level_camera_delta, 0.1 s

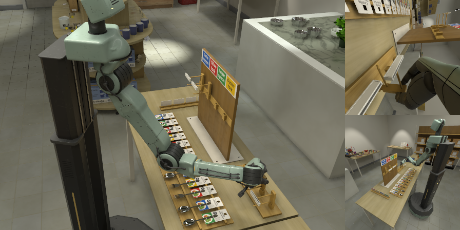R 442 1087 1124, 69 69 21, -27 -1 96, 6, tips 20 39 148, 21 76 150, 8 53 86, -14 48 76. Base. Camera 1201, 1 55 83, 100 -2 0

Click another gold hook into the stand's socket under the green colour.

R502471502501501506494t505541480i508459479m500500497r500500497 B500500500
